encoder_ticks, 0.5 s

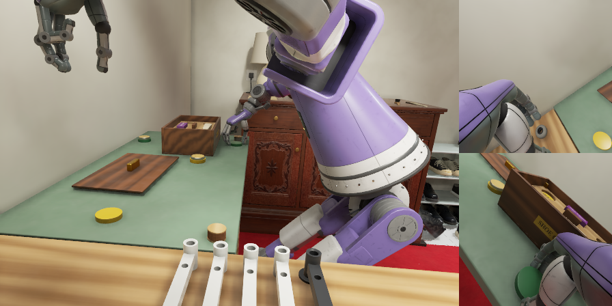R joints 114 128 -118 115 117 -29 -60, 230 -478 776, 0 0 -100, 94 34 0, 48, tips 15 14 124, 24 77 125, 6 76 125, -10 40 63. L joints 144 82 -83 127 85 -85 44, 441 297 1072, 0 0 -100, -100 2 0, 45, tips 15 -9 125, 21 -71 127, 4 -67 126, -10 -40 66. Torso joints 361. Base. Camera 170 769 1072, 6 -96 -27, -100 -8 4
3339,3502,702,3356,3381,1716,1367,48,15,14,124,24,77,125,6,76,125,-10,40,63,3685,2980,1102,3491,3012,1083,2548,45,15,-9,125,21,-71,127,4,-67,126,-10,-40,66,361,0,0,2048

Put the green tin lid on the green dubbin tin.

3252,3550,934,3423,3402,1606,1485,32,16,30,123,23,68,124,6,68,123,-10,40,58,3685,2979,1102,3491,3011,1083,2548,45,15,-9,124,21,-71,127,4,-67,126,-10,-40,66,361,0,0,2048
